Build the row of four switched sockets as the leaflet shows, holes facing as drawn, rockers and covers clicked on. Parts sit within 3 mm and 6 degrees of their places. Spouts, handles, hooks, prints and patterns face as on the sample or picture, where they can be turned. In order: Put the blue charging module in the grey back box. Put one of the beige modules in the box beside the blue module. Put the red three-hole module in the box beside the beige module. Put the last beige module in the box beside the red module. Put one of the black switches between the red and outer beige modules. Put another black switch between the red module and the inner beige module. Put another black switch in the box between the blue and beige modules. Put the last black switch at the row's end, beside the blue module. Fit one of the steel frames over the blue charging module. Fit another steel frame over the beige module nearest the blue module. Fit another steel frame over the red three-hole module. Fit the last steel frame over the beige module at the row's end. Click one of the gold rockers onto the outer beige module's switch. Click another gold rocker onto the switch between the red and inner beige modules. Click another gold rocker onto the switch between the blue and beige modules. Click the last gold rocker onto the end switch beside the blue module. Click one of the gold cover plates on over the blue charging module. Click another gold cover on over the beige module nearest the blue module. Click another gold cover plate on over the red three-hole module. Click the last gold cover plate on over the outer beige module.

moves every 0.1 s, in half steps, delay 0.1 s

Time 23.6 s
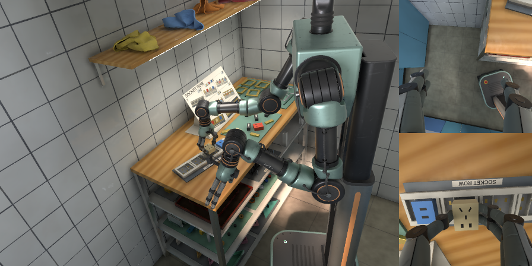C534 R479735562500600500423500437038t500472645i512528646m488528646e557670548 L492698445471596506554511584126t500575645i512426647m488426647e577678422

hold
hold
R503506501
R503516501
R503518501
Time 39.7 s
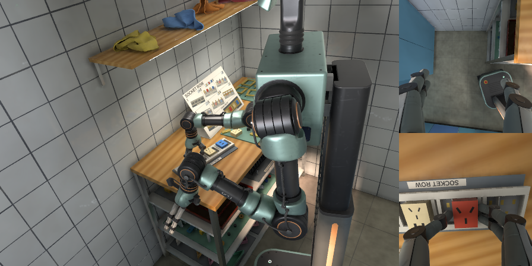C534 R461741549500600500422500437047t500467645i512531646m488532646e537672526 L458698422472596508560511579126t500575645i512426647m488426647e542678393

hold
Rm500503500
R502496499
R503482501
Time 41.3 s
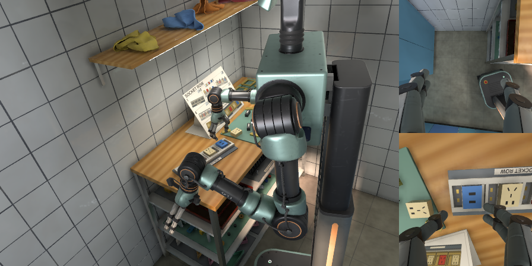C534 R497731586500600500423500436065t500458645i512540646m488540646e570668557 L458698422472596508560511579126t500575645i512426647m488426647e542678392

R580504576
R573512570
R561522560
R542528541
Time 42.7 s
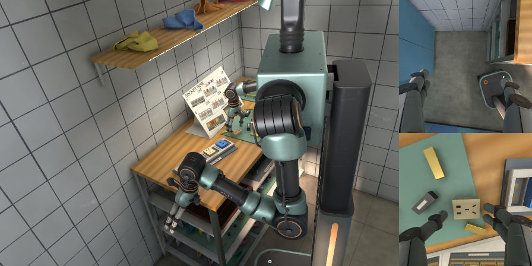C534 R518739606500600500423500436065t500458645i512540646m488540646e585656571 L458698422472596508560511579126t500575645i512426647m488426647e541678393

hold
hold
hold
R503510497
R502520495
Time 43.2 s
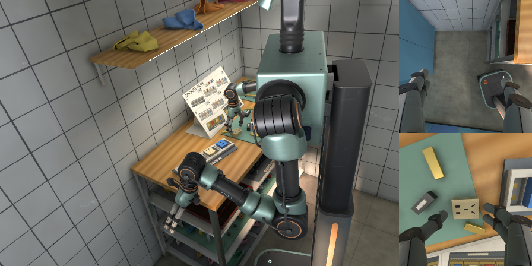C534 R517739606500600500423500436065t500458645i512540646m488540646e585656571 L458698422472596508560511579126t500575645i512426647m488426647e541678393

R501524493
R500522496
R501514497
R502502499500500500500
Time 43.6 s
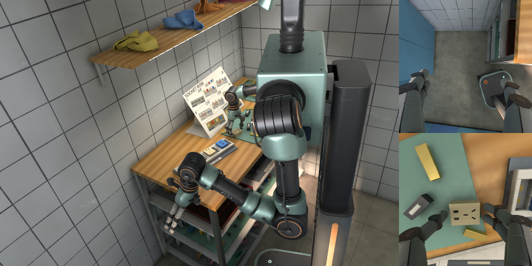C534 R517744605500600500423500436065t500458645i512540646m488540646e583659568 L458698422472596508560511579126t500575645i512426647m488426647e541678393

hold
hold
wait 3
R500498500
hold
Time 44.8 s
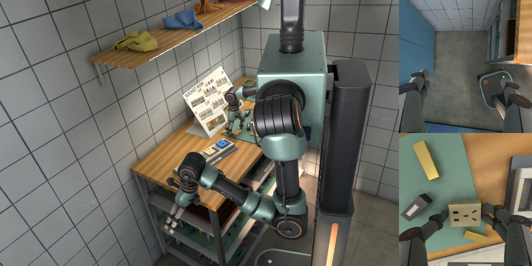C534 R517745605500600500423500436058t500462645i512538646m488537646e582659568 L458698422472596508560511579126t500575645i512426647m488426647e541678393

Rt500505499i500496499m500496499
Rt500512497i500492498m500492498
Rt500519495i500485497m500485497
Rt500519495m500485497
Rt500519495i500484497m500484497
R501488497m500484497
R501474497
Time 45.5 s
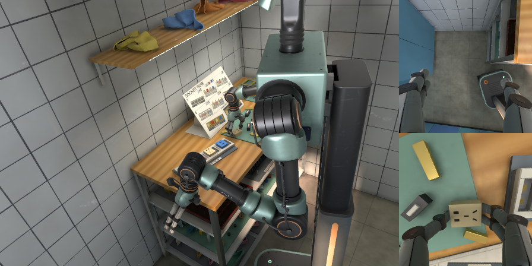C534 R517745605500600500423500436048t500467645i512533646m488533646e582659568 L458698422472596508560511579126t500575645i512426647m488426647e541678393

R494456490500496500500t500520495
R476438473500490500500
R455438453500478500500
R435456435500464500500
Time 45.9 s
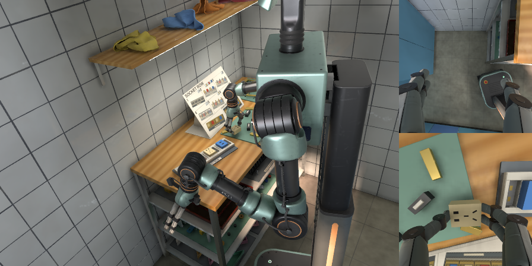C534 R515736603500600500426500433048t500467645i512533646m488533646e584656570 L459698422472596508560511579126t500575645i512426647m488426647e541678393

R424476423498452501500
R418488419500446500500
R421496420500444500500
R421496422500444500500
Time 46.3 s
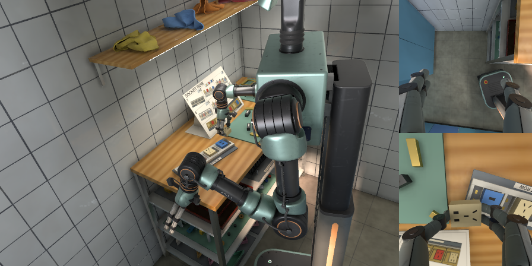C534 R500731589500600500451500413048t500467645i512533646m488533646e574665562 L458698422472596508560511579126t500575645i512426647m488426647e541678393

R421496422500444500500
R421498422501446502500
R423498421501446502500
R423498421500446500500
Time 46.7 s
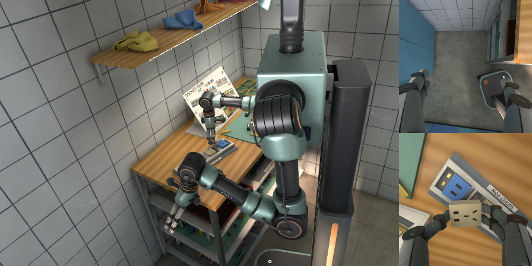C534 R483730572500600500489500401048t500467645i512533646m488533646e558673546 L458698422472596508560511579126t500575645i512426647m488426647e542678393

R421496422500446500500
R421496422501444502500
R423498421501444502500
R423498421500446500500
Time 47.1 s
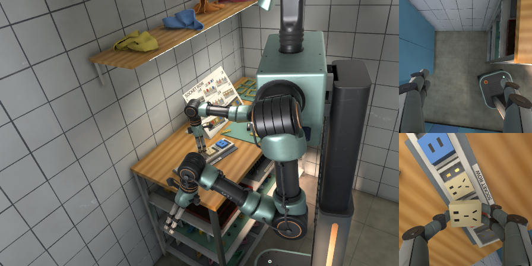C534 R466730556500600500529500404048t500467645i512533646m488533646e542673531 L458698422472596508560511579126t500575645i512426647m488426647e542678393

R428502428500454500500
R433508434501464502500
R447514448501478502500
R466516464501490502500
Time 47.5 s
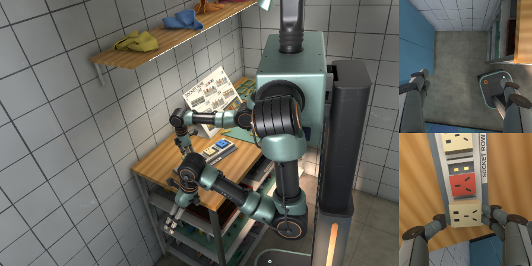C534 R450732540500600500560500420048t500467645i512533646m488533646e527667521 L458698422472596508560511579126t500575645i512426647m488426647e542678393

R484514483
R495510493
R502506499498500501500
hold
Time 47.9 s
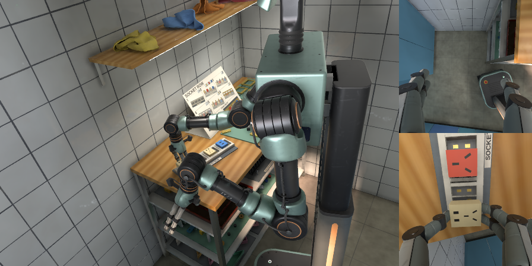C534 R444735535500600500563500423048t500467645i512533646m488533646e522664519 L458698422472596508560511579126t500575645i512426647m488426647e542678392

hold
R502498499
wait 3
R503498501
hold
hold
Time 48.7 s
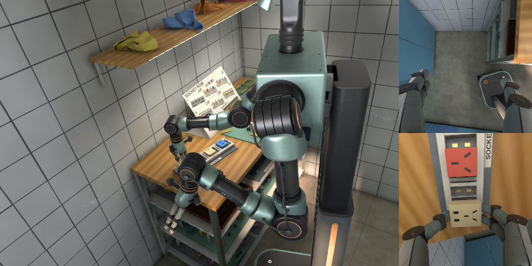C534 R444736535500600500563500423048t500467645i512533646m488533646e522664519 L458698422472596508560511579126t500575645i512426647m488426647e542678392

R501508502
R501516502
R501518502
R501516502
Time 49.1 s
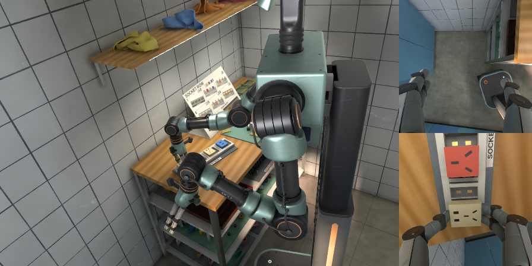C534 R444738535500600500563500423048t500467645i512533646m488533646e521664520 L458698422472596508560511579126t500575645i512426647m488426647e542678393

R502514499
R502512499
hold
hold
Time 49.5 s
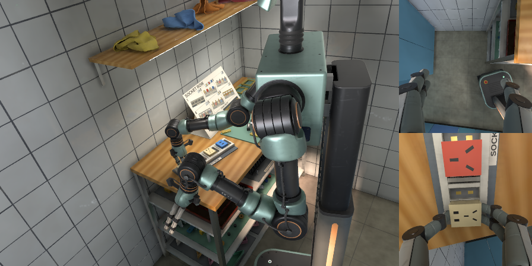C534 R444741535500600500563500423048t500467645i512533646m488533646e520663520 L458698422472596508560511579126t500575645i512426647m488426647e542678393

hold
Rt500510498i500492499m500492499
Rt500501500i500499500m500499500
Rt500498500i500501500m500501500
Rt500497500i500503500m500503500
Rt500497500i500504500m500504500
Rt500494500i500506500m500506500
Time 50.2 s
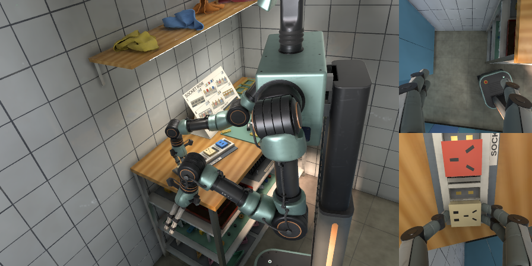C534 R444741535500600500563500423053t500464645i512535646m488535646e520663520 L458698422472596508560511579126t500575645i512426647m488426647e542678393

hold
R502500499
hold
hold
R503490501
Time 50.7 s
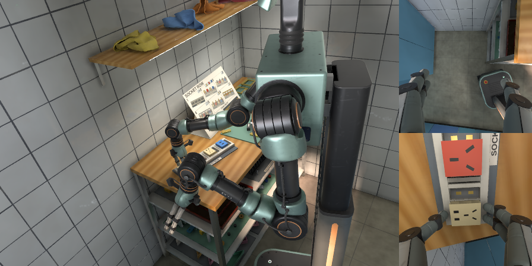C534 R444741535500600500563500423064t500459645i512540646m488540646e520663520 L458698422472596508560511579126t500575645i512426647m488426647e542678393

R504476500
R515462511
R537450528500502500500
R559454550500508500500
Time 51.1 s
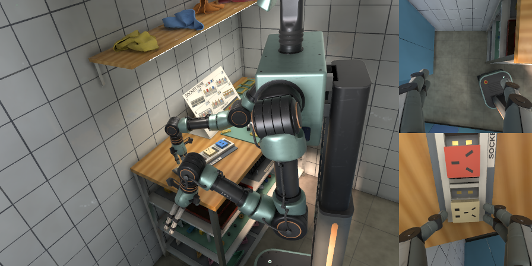C534 R445737536500600500563500423064t500459645i512540646m488540646e522665520 L458698422472596508560511579126t500575645i512426647m488426647e542678393

R575470565500516500500
R583486572500522500500
R586496575499524498500
R583500572499526498500
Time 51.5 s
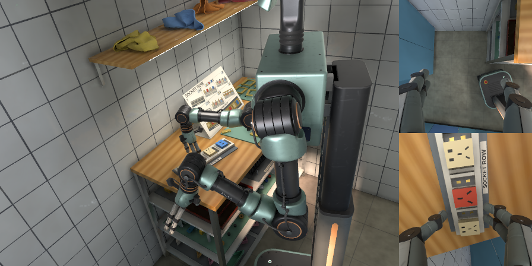C534 R459731549499600500555500416064t500459645i512540646m488540646e536672526 L458698422472596508560511579126t500575645i512426647m488426647e542678392

R585500574502526499500
R585498572500526500500
R585498572500526500500
R583498572500526500500
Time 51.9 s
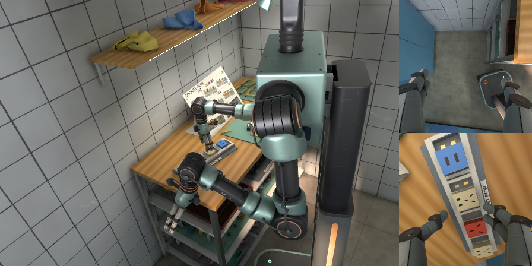C534 R477731564500600500538500408064t500459645i512540646m488540646e553674539 L458698422472596508560511579126t500575645i512426647m488426647e542678392

R585498574499526498500
R585498572500524500500
R584498570500524500500
R585498572500526500500
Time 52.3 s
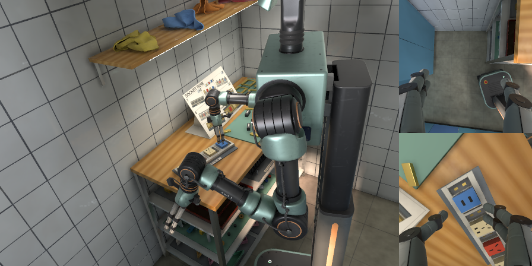C534 R494731579500600500521500402064t500459645i512540646m488540646e570670555 L458698422472596508560511579126t500575645i512426647m488426647e542678392

R585498574500526500500
R585498572500526500500
R585498572500526500500
R585500572500526500500
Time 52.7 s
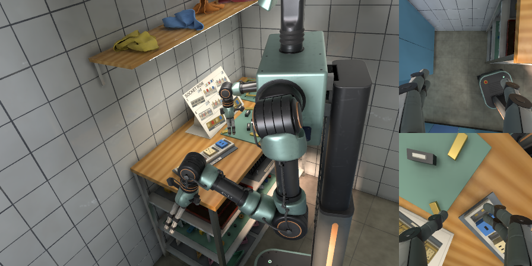C534 R512731595500600500502500400064t500459645i512540646m488540646e586656570 L458698422472596508560511579126t500575645i512426647m488426647e541678392

R584502570500524500500
R580508565502520499500
R568518557502514499500
R552524544500510500500
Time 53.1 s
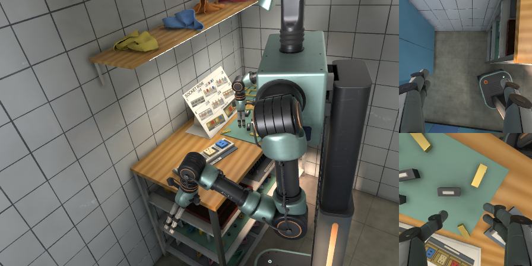C534 R529732610500600500484500401064t500459645i512540646m488540646e595640580 L458698422472596508560511579126t500575645i512426647m488426647e541678393

R531526524
R514522507
R504516500
R501506497
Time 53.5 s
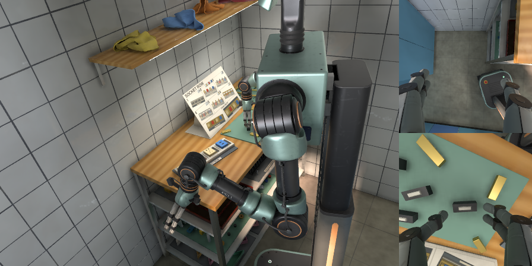C534 R537737617500600500480500402064t500459645i512540646m488540646e596640580 L458698422472596508560511579126t500575645i512426647m488426647e541678393

hold
hold
hold
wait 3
R500510496
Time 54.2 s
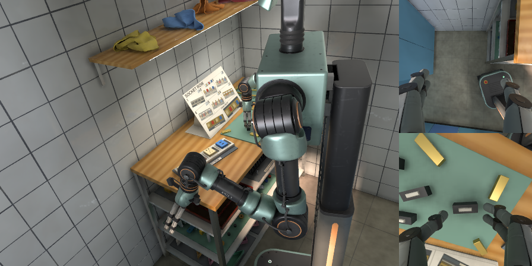C534 R537739617500600500480500402064t500459645i512540646m488540646e595641579 L458698422472596508560511579126t500575645i512426647m488426647e541678393

R500522494500498500500
R500526496
R501522497
R501512497
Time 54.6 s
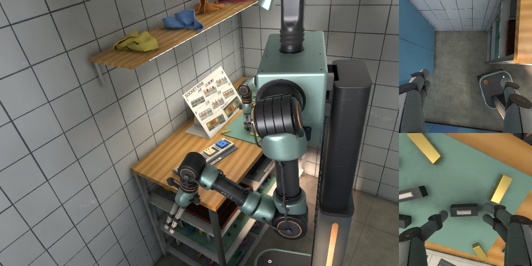C534 R537743616500600500481500402064t500459645i512540646m488540646e594646576 L458698422472596508560511579126t500575645i512426647m488426647e541678393

hold
hold
Rt500504500i500496500m500496500
R501498497t500505500i500495500m500495500
hold
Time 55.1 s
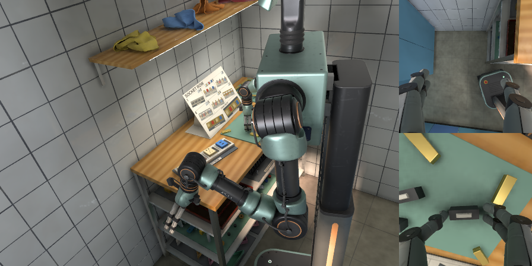C534 R537744616500600500481500402061t500460645i512539646m488539646e593647575 L458698422472596508560511579126t500575645i512426647m488426647e541678393

Rt500505500i500495500m500495500
Rt500505500
Rt500520496i500485498m500485498
Rt500504500i500497500m500497500
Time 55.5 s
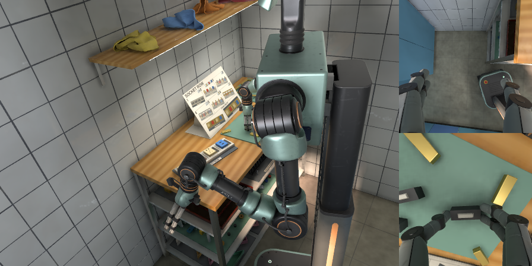C534 R537745616500600500481500402051t500465645i512534646m488534646e593647575 L458698422472596508560511579126t500575645i512426647m488426647e541678393

Rt500514497i500489498m500488498
Rt500521494i500483496m500483496
Rt500518495i500486497m500486497
R501494497t500515497i500488498m500488498
R501484497t500511498i500491499m500490499
R499468496500502500500t500509498i500492499m500492499
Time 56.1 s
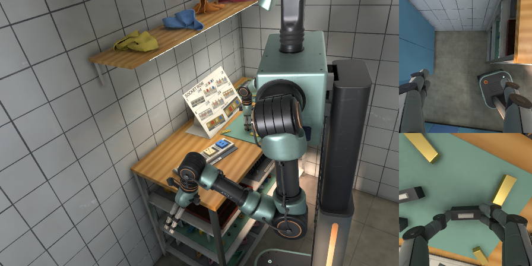C534 R537744616500600500481500402048t500467645i512533646m488533646e593647575 L458698422472596508560511579126t500575645i512426647m488426647e541678393

R488448486500506500500t500507499i500494499m500493499
R471436471500512500500t500506499i500495499m500494499
R450448451499530498500t500506499m500495499
R434464436499548498500t500506499
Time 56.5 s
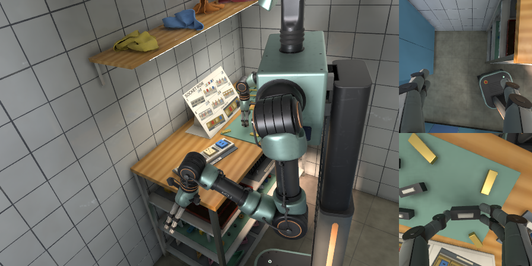C534 R532734612500600500474500403049t500466645i512533647m488533647e596640580 L459698422472595508560511579126t500575645i512426647m488426647e541678393

R425482431500560500500
R425492431500564500500t500507499m500494499
R424496429500566500500t500508499i500494499
R424498429500566500500
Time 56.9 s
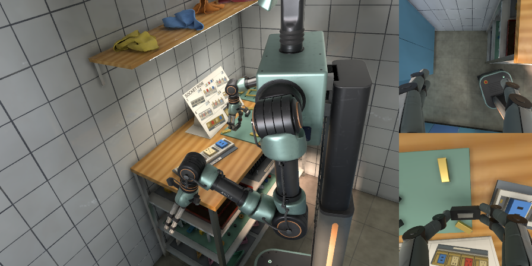C534 R517731598501600500436500423050t500466646i512533646m488533647e590650574 L458698422472596508560511579126t500575645i512426647m488426647e541678393

R425498431501566502500
R424498429500566500500
R425498431502566499500t500507498i500495499
R425498431502566499500m500495499
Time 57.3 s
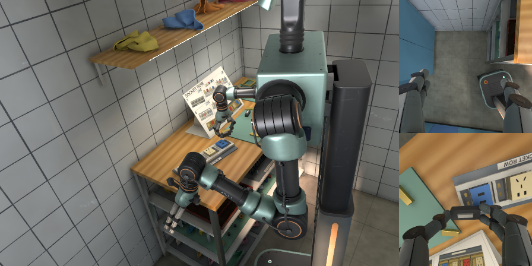C534 R500731584500600499407500463049t500466646i512533646m488533647e577665561 L458698422472596508560511579126t500575645i512426647m488426647e541678393

R425498431500566500500t500506499
R424498429500566500500t500507499m500494499
R424498429500566500500t500509499i500493499m500492499
R427496430501566502500t500511498i500492499
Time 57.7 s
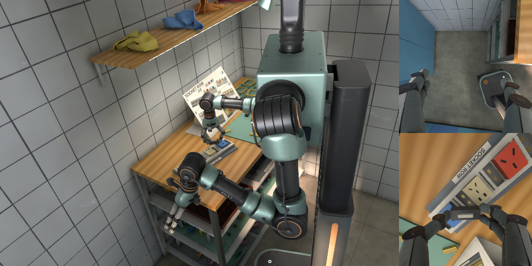C534 R484731569501600500400501510050t500466645i512533646m488533647e561673546 L458698422472596508560511579126t500575645i512426647m488426647e542678393

R425498431501566502500t500510498
R425498431500566500500t500509498i500493499m500493499
R426498433500564500500t500508498i500494499m500494499
R425500431501562502500t500507499i500495500
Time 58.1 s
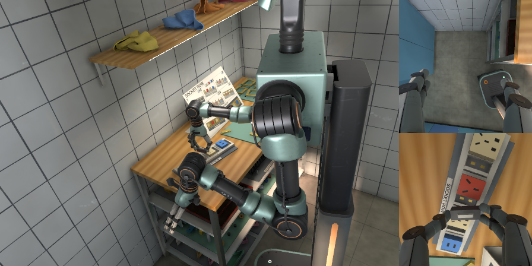C534 R467731555501600500417501555049t500466645i512533646m488533647e545674532 L458698422472596508560511579126t500575645i512426647m488426647e542678393

R434504438503544501500t500506499m500495499
R444508447500528500500t500507499
R462510464500514500500i500495499
R478510478
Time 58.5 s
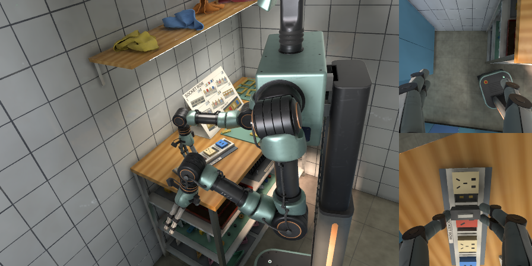C534 R453733542501600500436501577050t500466645i512533647m488533647e531670523 L458698422472596508560511579126t500575645i512426647m488426647e542678393

R491508488
R497506497t500506499
R500504500t500507499
hold
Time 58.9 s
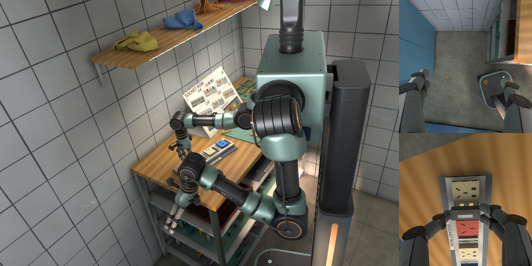C534 R451735540501600500437500577050t500466645i512533647m488533647e528668521 L458698422472596508560511579126t500575645i512426647m488426647e542678393

Rm500494499
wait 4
R503498501
hold
R503498501
hold
hold
R501508502
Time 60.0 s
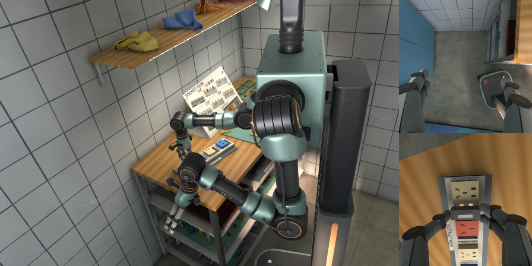C534 R451735541500600500436500577050t500466646i512533647m488533647e528668521 L458698422472596508560511579126t500575645i512426647m488426647e542678393

R501516502499498503500
R501520502
R503520501500500500500
R502516499
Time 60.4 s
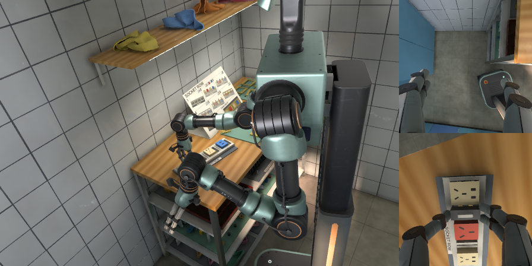C534 R451738541500600500436500577050t500466646i512533647m488533647e528668522 L458698422472596508560511579126t500575645i512426647m488426647e542678393

R502514499
hold
R502502499
hold
